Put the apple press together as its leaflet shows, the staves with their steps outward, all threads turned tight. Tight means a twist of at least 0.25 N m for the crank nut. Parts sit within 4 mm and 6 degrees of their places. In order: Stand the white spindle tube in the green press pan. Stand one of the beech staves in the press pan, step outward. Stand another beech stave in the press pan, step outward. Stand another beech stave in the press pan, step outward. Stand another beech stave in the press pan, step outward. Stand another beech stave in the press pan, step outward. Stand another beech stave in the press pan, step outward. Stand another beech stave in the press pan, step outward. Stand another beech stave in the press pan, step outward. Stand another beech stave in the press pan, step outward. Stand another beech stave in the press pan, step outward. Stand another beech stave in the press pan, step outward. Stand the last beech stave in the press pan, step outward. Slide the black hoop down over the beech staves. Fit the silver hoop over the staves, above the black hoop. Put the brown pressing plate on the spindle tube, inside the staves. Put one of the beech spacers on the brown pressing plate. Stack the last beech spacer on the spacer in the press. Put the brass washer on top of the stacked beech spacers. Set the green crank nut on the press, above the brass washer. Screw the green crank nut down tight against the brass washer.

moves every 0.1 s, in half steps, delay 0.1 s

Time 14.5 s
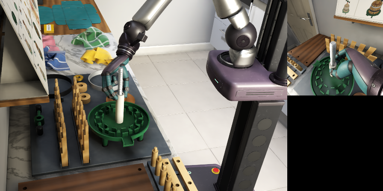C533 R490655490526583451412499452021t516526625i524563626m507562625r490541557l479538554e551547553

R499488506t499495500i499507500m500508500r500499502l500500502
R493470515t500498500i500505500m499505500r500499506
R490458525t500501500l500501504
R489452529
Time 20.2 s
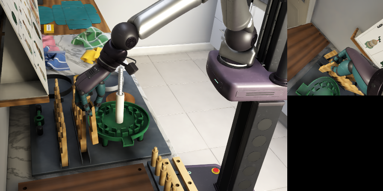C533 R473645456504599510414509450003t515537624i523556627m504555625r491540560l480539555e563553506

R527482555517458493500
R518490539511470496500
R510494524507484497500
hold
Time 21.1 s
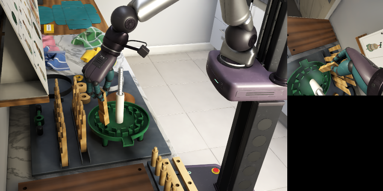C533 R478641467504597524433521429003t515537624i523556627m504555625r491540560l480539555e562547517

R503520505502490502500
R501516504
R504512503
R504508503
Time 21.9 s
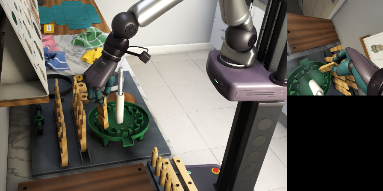C533 R478645467501597524436519425003t515537624i523556627m504555625r491540560l480539555e561548517

R510504550464500506500
R510508550466500507500
R508514538475500506500
R504518525483500503500
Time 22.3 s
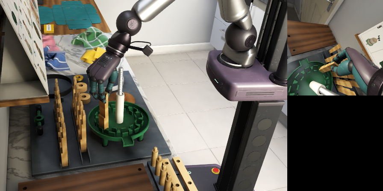C533 R480647474497600504436502423003t515537624i523556627m504555625r491540560l480539555e558544534

R504514513
hold
hold
hold
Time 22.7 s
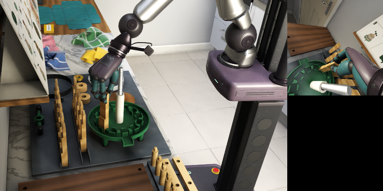C533 R480649476496600499436497423003t515537624i523556627m504555625r491540560l480539555e556544537

R502500502
hold
R502498502t502515495i499492497m500493497l500499500
R502496502t500501500i500499500m500499500l500500501
R502490502t500498500i500502500m500502500l500501500
R502486502t500496500i500504500m500504500l500501500
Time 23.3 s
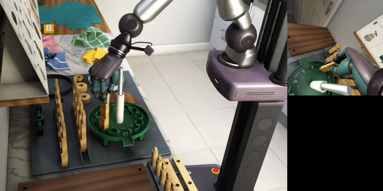C533 R480648476497600499436497423007t515535625i524557627m504556626r491540560l479539555e557544537

R502472502t500491499i500513500m500511499r500500501l500500501
R502454502t500486499i499515499m501515500r500500502
R502450502t500490500i500510499m502510500l500500503
R502464502t500496500i500503499r500500502l500500503
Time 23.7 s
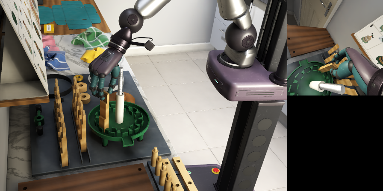C533 R480643476496600499436497423030t515525624i523570626m504569625r491540562l479539556e559543537

R495476495500510500500r500500502
R481474479500524498500i500499500r499500502
R464486461501544496500r499500502l500500501
R447516451501560496500e509532374
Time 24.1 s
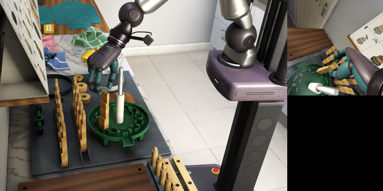C533 R478638474497600499430497429032t515523624i523571626m506570625r490540564l479539559e562542535

R442546450501568496500r500500502
R443560456500564498500
R453556468500552500500
R467542480500538502500
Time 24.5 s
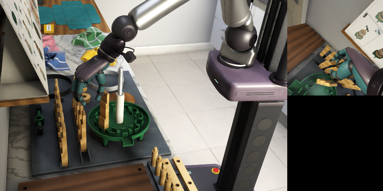C533 R467647465501600500407501462032t515523624i523571626m506570625r490540566l478539559e562552508

R481526491500524502500
hold
hold
hold
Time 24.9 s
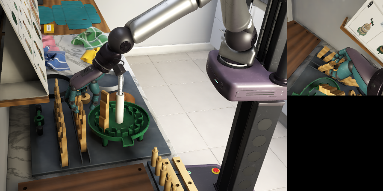C533 R465651463500600500404500472032t515523624i523571626m506570625r490540566l478539559e563556502

hold
R502506500t500505500i500494500m501495500
R500516500
R500532500500498500500i500493500m500495500
R500542502t500504500i500493500m500495500
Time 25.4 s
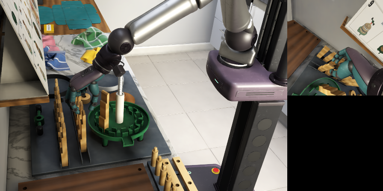C533 R464652463500600500404500472023t515527624i523565626m507566625r490540566l478539559e562557501

R500540502500498500500t500504500i500494500m500495500
R502530500t500504500i500493499m500495500
R502518500t500504500i500493499m500495500
Rt500504500i500494500m500495500
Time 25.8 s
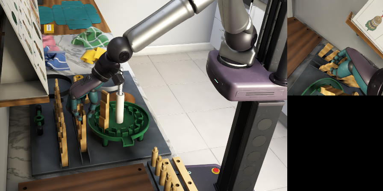C533 R464659463500600500404500471013t515531624i523558626m506561625r490540566l478539559e560559500

Rt500504500i500495500m500495500
Rt500499500i500501500m500495500
Rt500499500i500501499m500494500
Rt501512497i499493498m499496498r500500499l500501499
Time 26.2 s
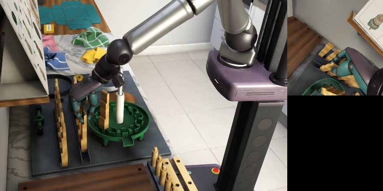C533 R464660462500600500404500471007t515532625i524554626m507554626r490540566l478539559e559560499

Rt502524492i497488496m499493495r500500497l501501498
Rt503531487i496485494m499490493l501501497
Rm499488493r500500497
Ri497484493m499487493r500500497l500500498
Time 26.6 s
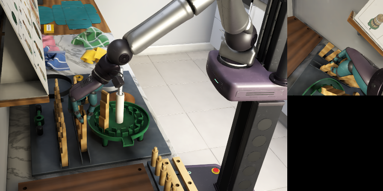C533 R464660462500600500404500471003t514535624i522553626m506554625r490540564l479540557e559560500

Rl501498498
hold
hold
hold
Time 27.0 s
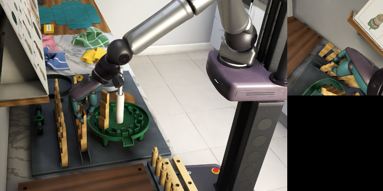C533 R464660462500600500404500471003t514535624i523553626m507554625r490540561l479538555e559560500

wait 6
R502486502
R501474504
R502456502
R504444503500496500500
